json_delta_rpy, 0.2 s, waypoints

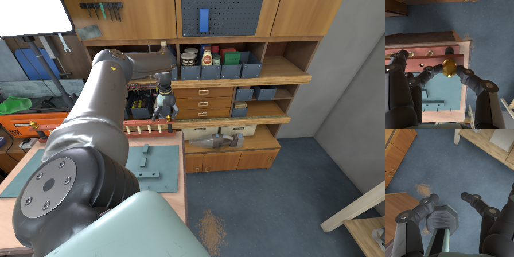R 534 -204 220, 43 -1 -90, -1 -100 0, 40, tips 0 -30 145, 23 102 129, 0 28 147, -23 103 129. L 492 684 135, 0 0 -100, 70 -71 0, 19, tips 0 19 144, 23 -78 145, 0 -18 146, -23 -78 145. Base. Head 48 42. Camera 113 64 696, 49 55 -67, 74 -67 0

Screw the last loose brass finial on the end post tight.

{"right": {"position": {"x": -0.6, "y": -0.1, "z": -0.1}, "thumb": {"thumb_x": 0.0, "thumb_y": 0.3, "thumb_z": 0.0}, "index": {"index_x": 0.0, "index_y": 0.1, "index_z": -0.1}, "middle": {"middle_x": 0.0, "middle_y": 0.8, "middle_z": -0.1}, "ring": {"ring_x": 0.0, "ring_y": 0.5, "ring_z": 0.3}}, "left": {"position": {"x": -0.9, "y": 0.3, "z": 1.0}, "rotation": {"roll": 0.1, "pitch": -0.1, "yaw": -2.5}, "grip": 0.03, "thumb": {"thumb_x": 0.0, "thumb_y": -27.6, "thumb_z": -14.1}, "index": {"index_x": 0.0, "index_y": -0.4, "index_z": -0.2}, "middle": {"middle_x": 0.0, "middle_y": 38.5, "middle_z": -23.2}, "ring": {"ring_x": 0.0, "ring_y": 0.3, "ring_z": 0.1}}}
